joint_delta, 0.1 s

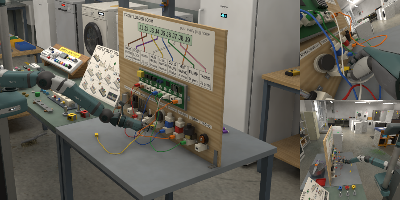R joints -48 80 47 -18 79, 614 674 75, 4 93 -36, 100 -6 -4, 5, tips 14 32 124, 16 59 125, 7 44 63. Torso joints 668. Base. Camera 2431 -574 995, -78 53 -33, 57 82 -1

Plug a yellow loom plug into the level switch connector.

R498526491423560495t502516495i502485494m500500500 B500500500
